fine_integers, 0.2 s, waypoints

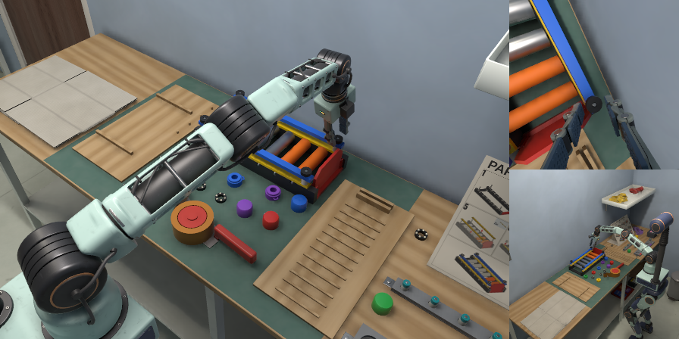R 814 -79 127, 34 -2 -94, 92 -17 34, 40. Base. Camera -100 -461 924, 57 42 -70, 61 -79 2
81413,-7866,12686,22087,18468,3773,3993,0,0,0

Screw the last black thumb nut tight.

81313,-7950,12864,16628,22945,2838,3993,-14,-8,-4
